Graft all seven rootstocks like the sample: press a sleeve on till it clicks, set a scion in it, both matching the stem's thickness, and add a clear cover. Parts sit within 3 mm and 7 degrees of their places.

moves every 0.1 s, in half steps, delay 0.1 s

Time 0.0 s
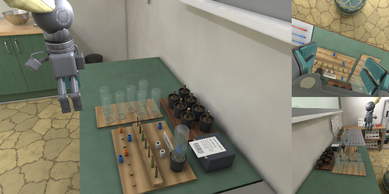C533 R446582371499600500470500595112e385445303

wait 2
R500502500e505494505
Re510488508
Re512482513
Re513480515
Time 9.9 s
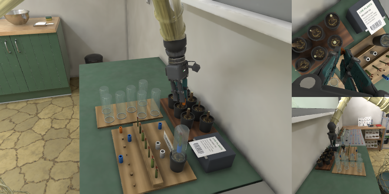C533 R539615427517598488446499416012e490478354

R553492538502462498500
R551492538500470498500
R552496536500478500500
R542500532500488500500
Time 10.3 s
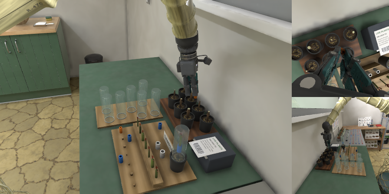C533 R550613435519598493467500406012e494483354

R530504521
R514502511
hold
hold
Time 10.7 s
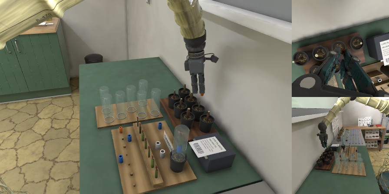C533 R557614439519598494472499404012e495489357

hold
R498512502
R497524503
R497532505e507520508
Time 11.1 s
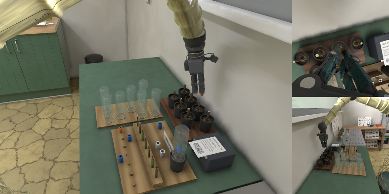C533 R557615440520598494472500404012e496490358

R497532505
R499528504502500498500
R498522502
R498522502
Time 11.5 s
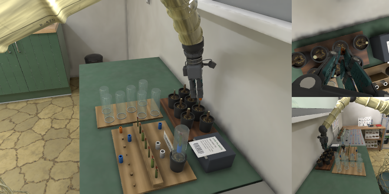C533 R557622441520598494472500404012e497493360

R498524502
R500528502
R500528500
R498528500
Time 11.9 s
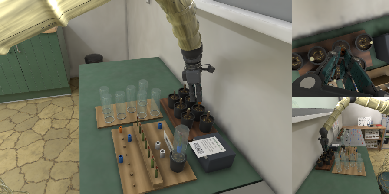C533 R557627441520598494472500404012e497496361

R500534500
R500536500
hold
hold
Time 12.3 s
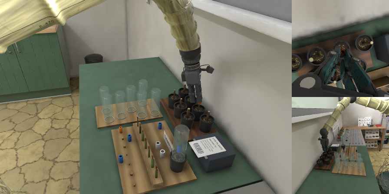C533 R557627441523597494471501404012e496496363

hold
R500516500
R500500500
R498496500
R498496502502498502510
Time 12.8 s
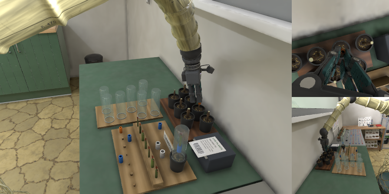C533 R557627441521598494472500404012e497496362

hold
hold
hold
hold
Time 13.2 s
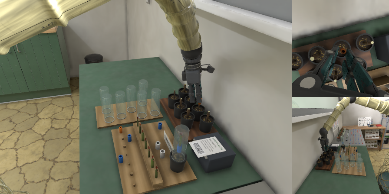C533 R557626441520598495472500404022e497496362

hold
hold
hold
hold
R496486499
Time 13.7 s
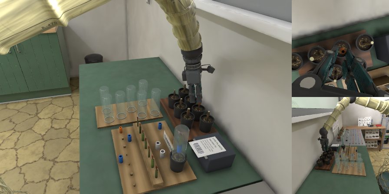C533 R557627441520598495472501404022e497496361

R488468499e495480487
R463448492e489458477
R438440482500500500503e480436469
R416452472500498500500e476430468
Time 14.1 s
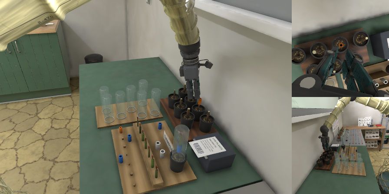C533 R552619440520598495473501404022e496491359

R402476462498496500500e474434470
R399496456498494502500e475444476
R400510454500494502500e473450484
R400518454500494502500e473456492
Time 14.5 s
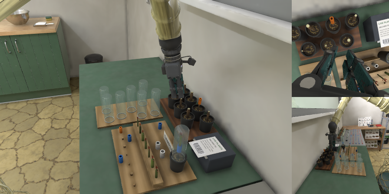C533 R528615430521598496477501403025e488473351

R398520453e473462500
R399522456498496502500e472464508
R402522454498494502500e468466516
R402524454500494502500e466466523
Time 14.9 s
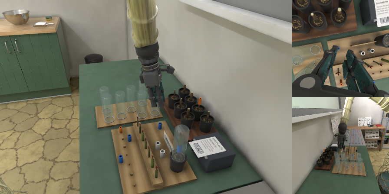C533 R507620420521598496481500402025e481464353

R402526454500496500500e464470535
R403532454498494500500
R407540455498494502500
R423554461500496502500e476510562
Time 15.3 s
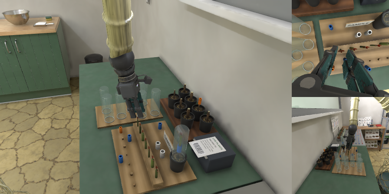C533 R488625411521598497484500401025e474459361

R440564466e503532550
R468558477
R490540490
R498520498
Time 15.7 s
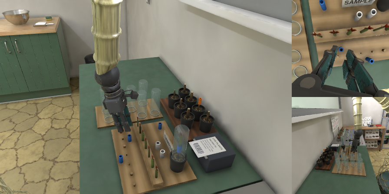C533 R478638404521598497485500401025e474466372

hold
hold
hold
R500514500
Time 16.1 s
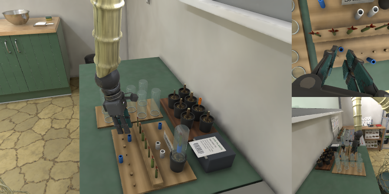C533 R478639404521598497485500401025e475467372

R498528500
R498542502
R500546502
R500538500
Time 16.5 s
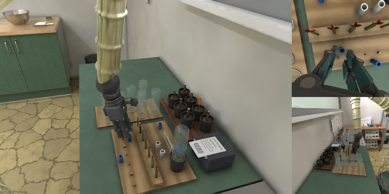C533 R477647404521598497485500401025e479475375

R500522500
hold
R498500500
hold
